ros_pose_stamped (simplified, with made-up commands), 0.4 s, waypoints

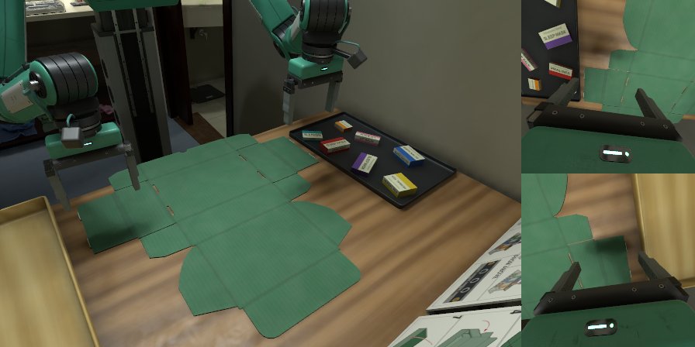R 596 -253 867, 17 -1 -98, -2 -100 1, 110. L 643 195 941, 0 0 -100, 0 -100 0, 110. Base. Camera 1141 -276 1279, -65 45 -61, 55 84 4
right_pose: {position: {x: 0.5963, y: -0.2528, z: 0.8672}, orientation: {x: 0.996, y: -0.011, z: 0.087, w: 0.005}}
right_gripper: {position: 0.1100}
left_pose: {position: {x: 0.6430, y: 0.1955, z: 0.9414}, orientation: {x: -1.000, y: 0.000, z: 0.001, w: 0.001}}
left_gripper: {position: 0.1100}
base: {forward: 0.0000, left: 0.0000, turn_left: 0.000}

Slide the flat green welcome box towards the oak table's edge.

right_pose: {position: {x: 0.5959, y: -0.2533, z: 0.8673}, orientation: {x: 0.996, y: -0.012, z: 0.087, w: 0.005}}
left_pose: {position: {x: 0.6427, y: 0.1951, z: 0.9417}, orientation: {x: -1.000, y: 0.000, z: 0.001, w: 0.001}}
base: {forward: 0.0443, left: -0.0412, turn_left: 0.039}
